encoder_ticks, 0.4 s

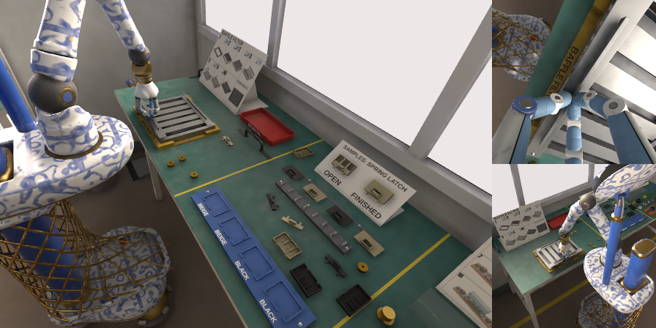R joints -34 27 1 129 -1 23 36, 346 201 54, 0 0 -100, 100 0 0, 0, tips 0 -12 144, 6 2 144, -4 2 145. Torso joints 592. Base. Camera 119 -843 677, 43 62 -66, 85 -53 6
1660,2361,2060,3519,2035,2310,2457,0,0,-12,144,6,2,144,-4,2,145,592,0,0,2048

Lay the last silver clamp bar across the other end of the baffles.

1659,2379,2059,3521,2034,2291,2457,13,0,4,136,-16,-9,127,19,-10,126,592,0,0,2048
